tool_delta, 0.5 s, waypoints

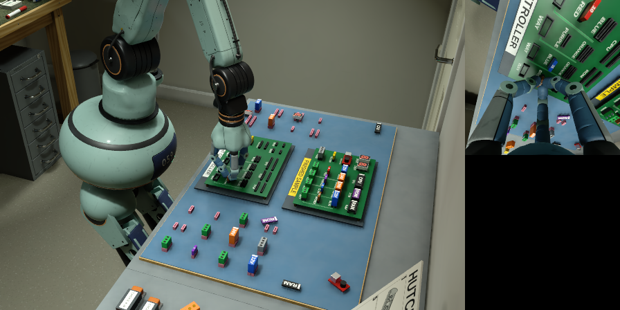R 1 770 1049, -1 100 0, 94 1 -33, 2, tips 0 -12 147, 6 5 145, -7 5 145. Base. Camera 1684, 0 56 83, 100 -1 0

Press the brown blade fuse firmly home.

R500500503501500500502t500498500i502501500m498501500 B500500500
